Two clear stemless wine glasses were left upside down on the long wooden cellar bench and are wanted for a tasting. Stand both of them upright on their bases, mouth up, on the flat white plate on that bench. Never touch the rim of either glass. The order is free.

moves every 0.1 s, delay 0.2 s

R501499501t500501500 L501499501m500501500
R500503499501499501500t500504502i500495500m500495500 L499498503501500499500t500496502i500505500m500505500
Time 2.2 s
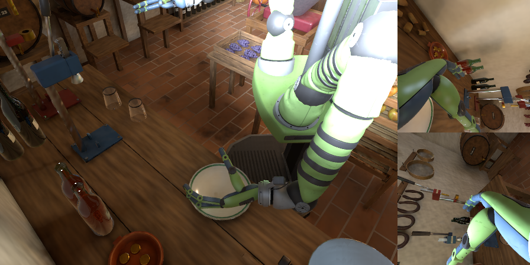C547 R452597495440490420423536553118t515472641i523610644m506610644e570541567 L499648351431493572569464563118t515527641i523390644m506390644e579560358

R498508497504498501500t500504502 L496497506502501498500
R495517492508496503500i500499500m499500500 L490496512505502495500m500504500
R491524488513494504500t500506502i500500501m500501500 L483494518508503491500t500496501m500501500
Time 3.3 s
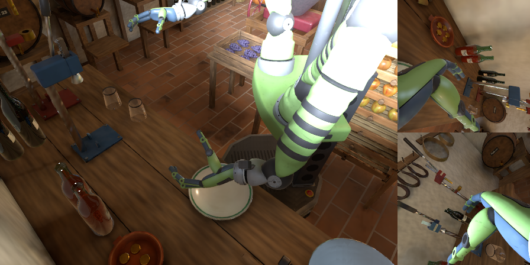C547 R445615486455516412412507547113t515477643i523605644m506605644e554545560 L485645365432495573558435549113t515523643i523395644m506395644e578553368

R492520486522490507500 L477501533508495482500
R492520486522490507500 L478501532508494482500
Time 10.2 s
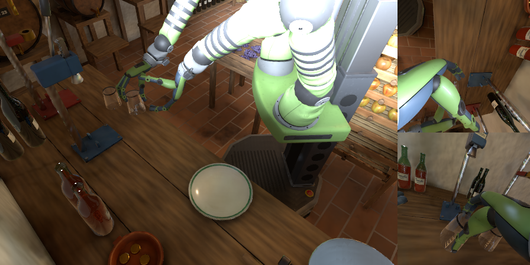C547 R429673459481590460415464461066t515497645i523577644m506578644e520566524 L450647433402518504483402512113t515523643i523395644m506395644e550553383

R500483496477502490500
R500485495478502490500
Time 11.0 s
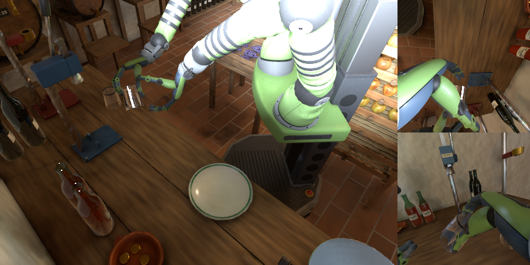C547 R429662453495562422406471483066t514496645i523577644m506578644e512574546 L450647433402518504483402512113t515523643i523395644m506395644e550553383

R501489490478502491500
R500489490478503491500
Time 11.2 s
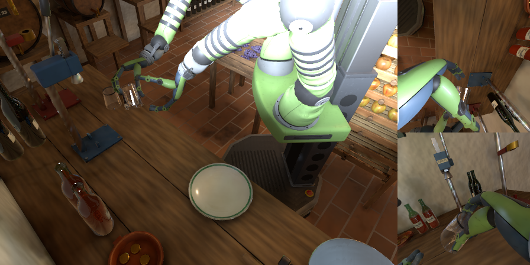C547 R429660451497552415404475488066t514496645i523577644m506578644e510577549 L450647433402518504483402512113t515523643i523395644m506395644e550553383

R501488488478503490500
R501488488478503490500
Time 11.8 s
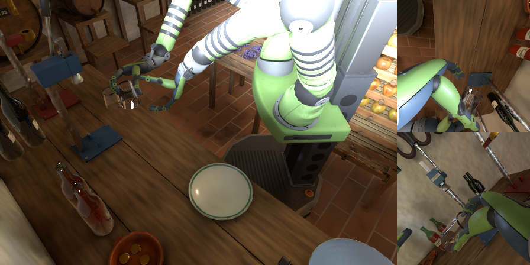C547 R429653445499521402401487499066t514496645i523577644m506578644e504586552 L450647433402518504483402512113t515523643i523395644m506395644e550553383

R502486490486502494500
R502488492490502496500t502512502m500494499
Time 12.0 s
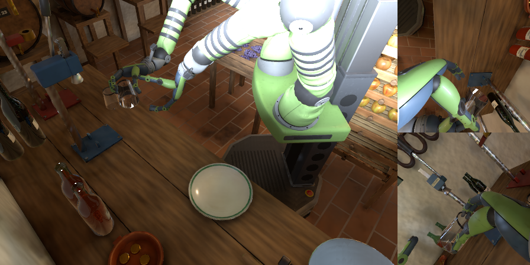C547 R429650442498506400400494501066t514496645i523577644m506578644e503589552 L450647433402518504483402512113t515523643i523395644m506395644e550553383

R502493495
hold
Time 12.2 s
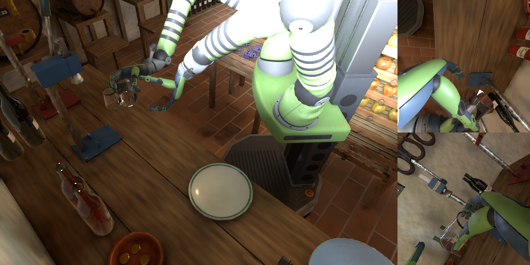C547 R429647440497499400400497503066t514496645i523577644m506578644e502591552 L450647433402518504483402512113t515523643i523395644m506395644e550553383

hold
hold
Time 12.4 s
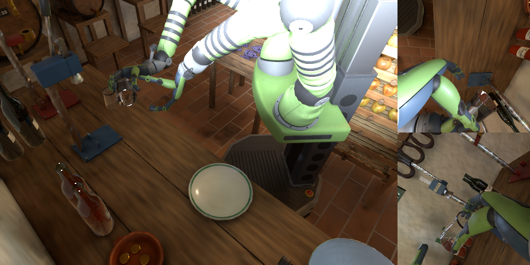C547 R429646440496496400400499504067t515496645i523577644m506578644e501592552 L450647433402518504483402512113t515523643i523395644m506395644e550553383

L496499501t500497500i500503500m500503500
L491498502t500495500i500505500m500505500
L481497505501500501500t500495500i500505500m500505500e483510497
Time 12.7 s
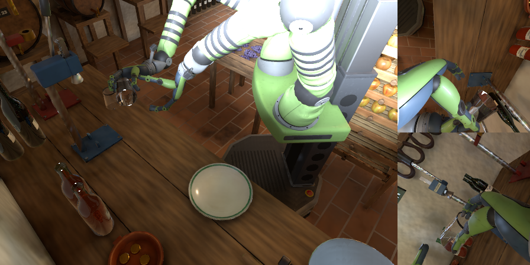C547 R429646439496495400400499504067t515496645i523577644m506578644e501592552 L450647433402518504483402512113t515523643i523395644m506395644e550553383

L472496507t500495500i500505500m500505500
L465495509t499496503i500505500m500505500
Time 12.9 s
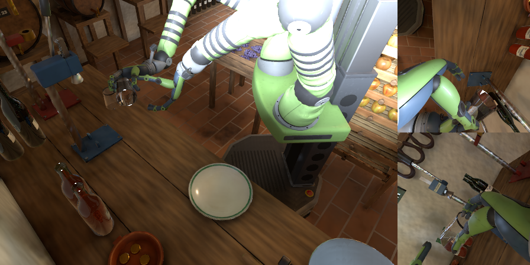C547 R429646439496496400400499504067t515496645i523577644m506578644e501592552 L448647433402518504483402512105t516519643i523398644m506398644e549554383

L462494508501500501500t500495500i500505500m500505500
R501498501 L464494508t500497500i500505500m500505500
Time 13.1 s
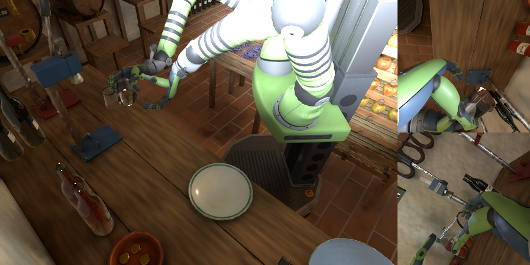C547 R429646439496496400400499504067t515496645i523577644m506578644e501592552 L443647435402517504483402511100t516516643i523401644m506401644e546556383

R501498501 L467494505502500501500t500494498i500505500m500505500
L475495503t500497499i500505500m500505500
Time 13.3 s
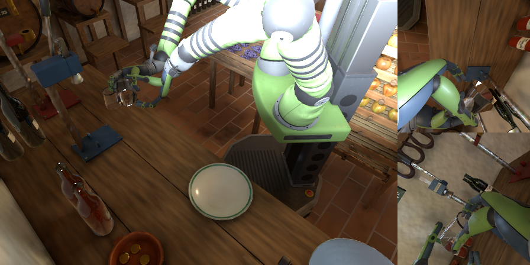C547 R429646439496496400400499504067t515496645i523577644m506578644e501592552 L436646436402517504484402511094t515513645i523404644m506404644e542558383

L483496502i500505500m500505500
L492497501i500505500m500505500
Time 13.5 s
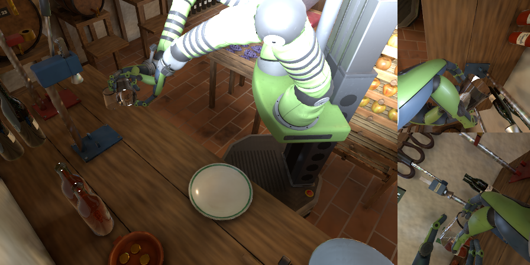C547 R429645440496496400400499504067t515496645i523577644m506578644e501591552 L431645437401517504484402510088t515511644i523408644m506407644e539560383

Lt500495498i500505500m500505500
Lt500496500i500505500m500505500
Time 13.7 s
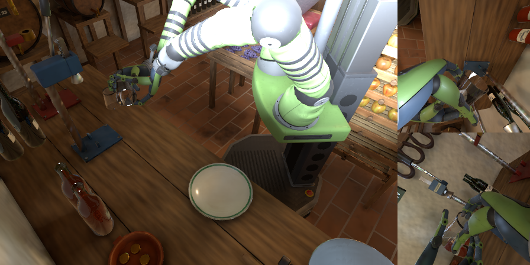C547 R429646440496496400400499504067t515496645i523577644m506578644e501591552 L428644437401517504484402509086t515512644i523411644m506410644e537561384

Lt500496501i500505500m500505500
Lt500499500i500505500m500505500
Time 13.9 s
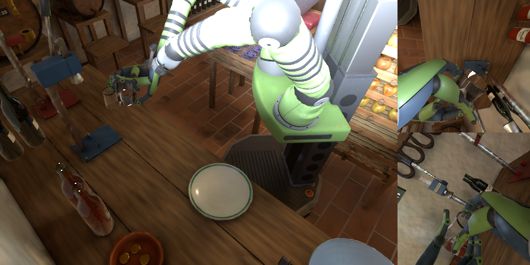C547 R429645440496496400400499504067t515496645i523577644m506578644e501591552 L427644437401516504484402509080t515509643i523414644m506413644e536562384

Li501500500m500505500
Li500499500m500505500
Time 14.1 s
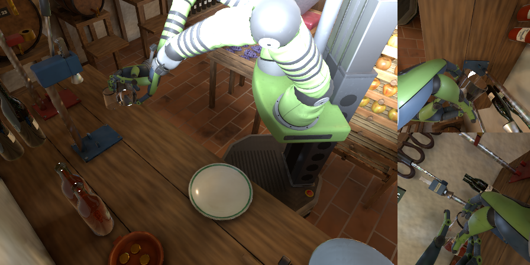C547 R429645440496496400400499504067t515496645i523577644m506578644e501591552 L427644437401516504484402509076t515507643i523416644m506417644e536562384

Li500501500m501500500
Lt500493502i499506499m500501499
Lt500486504i499510499m500504499
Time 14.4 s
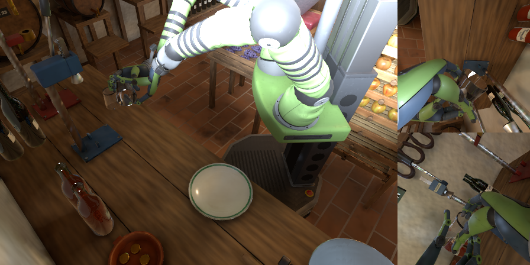C547 R429645440496496400400499504067t515496645i523577644m506578644e501591552 L427644437401516504484402509075t515508643i523415644m506419644e536562384

Rt502511503 Lt500481504i499512498m500507498
Li499512499
Li499514498m500508498
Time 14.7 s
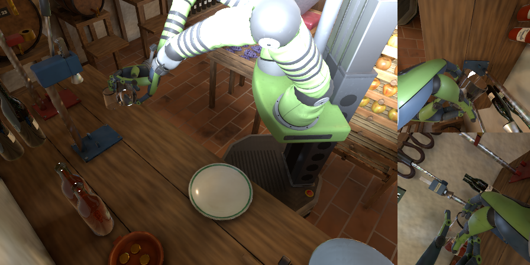C547 R429645440496496400400499504067t515496645i523577644m506578644e501591552 L427644437401516504484402509072t515505644i523417644m506419644e536562384

hold
Lt500487502
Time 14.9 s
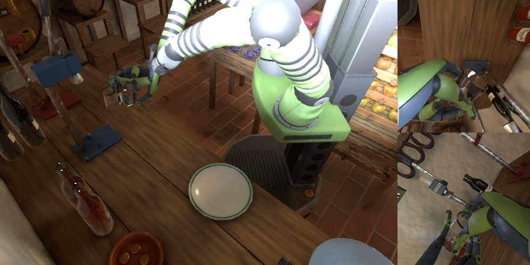C547 R429646440496496400400499504066t514496645i523577644m506578644e501592552 L427644437401517504484402509069t515502645i523417644m506419644e536562384

hold
R501499500t501505501i499495499m500497499
R501501500t500499500i500499500m500499500 L501501501
R501503500t500499502i500501500m500501500 L501503501
R501504500t500499501i500502500m500502500 L501504501
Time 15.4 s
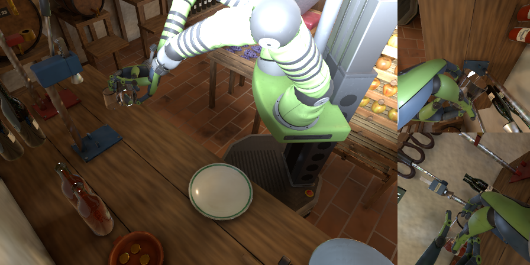C547 R429646440496495400400499504067t514495645i523577644m506578644e501592552 L428644437401517504484402509069t515503645i523417644m506419644e536562384

R501504503t501503501i500503500m500503500 L503504497
R499503509t500496498i500503500m500503500 L506502491
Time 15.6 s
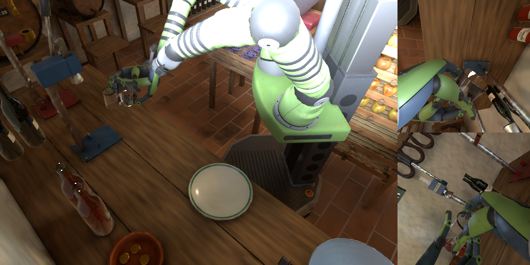C547 R429646440496495400400499504068t514495646i523578644m506578644e501592552 L428645437401517504484402509069t515503645i523417644m506419644e536562384

R494502518t500488498i500512500m500512500 L514502479499500499500
R489501529502500500500t500480496i500521500m500520500 L524502467497499498500
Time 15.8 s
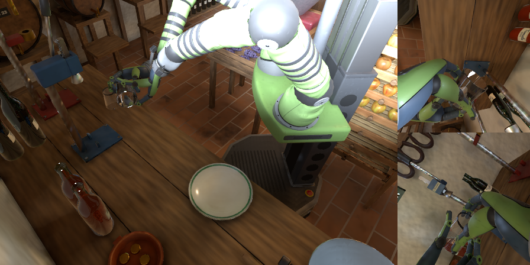C547 R429647440496495400400499504070t514495646i523579644m506580644e501592552 L428646437401516504484402509069t515503645i523417644m506419644e536562384

R485501534505499502500t501482496i500522500m500522500e504497516 L532503459494497495500
R485501533510499504500 L536504457491494491500
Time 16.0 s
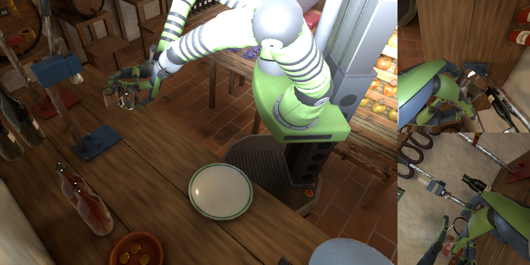C547 R429647442496496400400499504077t514491645i523582644m506583644e501593553 L429646435401517504484402509069t515503645i523417644m506419644e537561383

R486501528514499506500 L536504460488491487500
R487501523516499507500t500499500 L534505465486490485500
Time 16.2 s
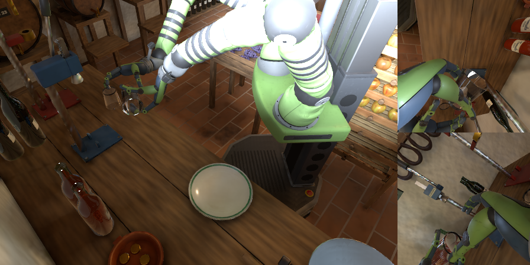C547 R425648448497498400400498503111t515476642i523602644m506602644e501592556 L435647426402519502481403513069t515503645i523417644m506419644e542559381

R488500520517499507500t500501501 L531504470485489484500e504497503
R489501518517499507500t500503501 L529504472484489484500
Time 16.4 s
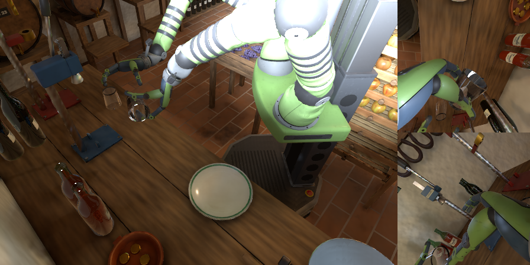C547 R423649453497506400400494502116t515474641i523604644m506605644e503590558 L441649419404527495473405518069t515503645i523417644m506419644e547556381

R490501516517499507500 L527505474484489484500
R490501515517499507500 L525505476484489484500
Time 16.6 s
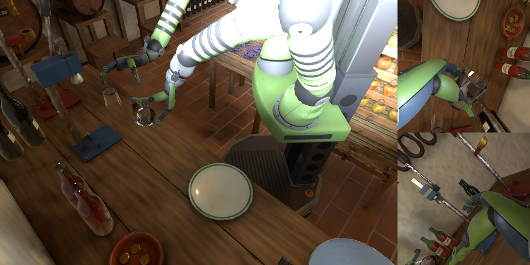C547 R421650456498516401401490501116t515474641i523604644m506605644e504588559 L446650414407534487464410524069t515503645i523417644m506419644e549554382

R490501514518499507500 L524505478485489484500
R491501513518499507500 L523505479485489484500
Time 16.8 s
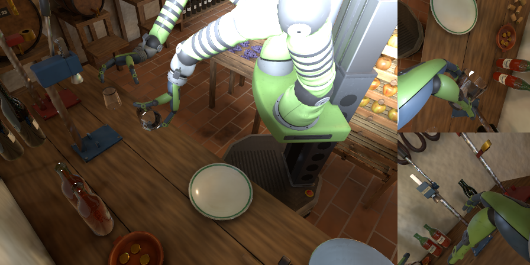C547 R419651459497525403401486499114t515476642i523604644m506605644e505586559 L451651409411541479454416530069t515503645i523417644m506419644e548555382

R491502512518499507500 L523505479485489484500
R491501511517499508500 L523506479484489484500
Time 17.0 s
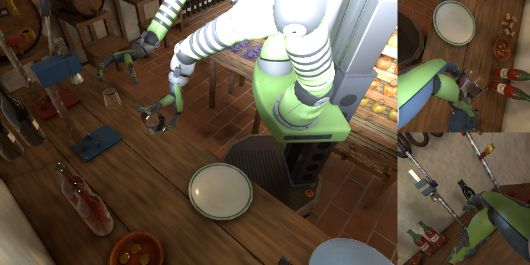C547 R417652461497535406402483497113t515477643i523604644m506605644e507584558 L455653404417546470445423533069t515503645i523417644m506419644e547555383

R491501511517500508500 L522506479484489484500
R492502510517500507500 L522507480484489484500t501488502m500507499
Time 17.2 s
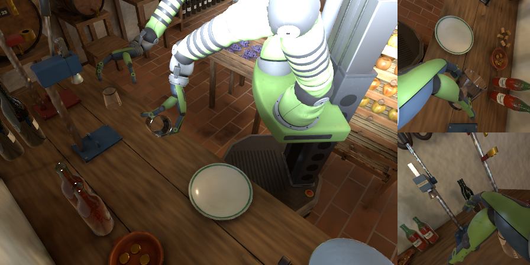C547 R416652463496541409402480495113t515477642i523604644m506605644e508582558 L458654401421550463439429535069t515503645i523417644m506419644e544556384

R492501509517499507500 L521507480485490484500
R492502510517499507500 L522508480485490484500
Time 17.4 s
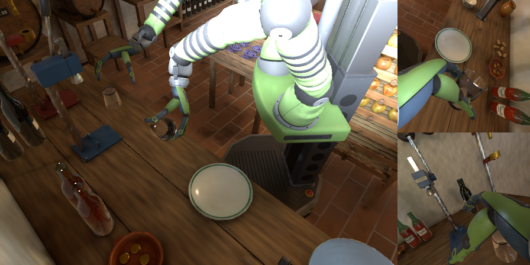C547 R414653465494552415403475492113t515477642i523604644m506605644e509580557 L463655396431553452429441538069t515503645i523417644m506419644e541558385

R492502509517499507500 L522509480485490484500
R492503509518499507500 L523509479484489485500
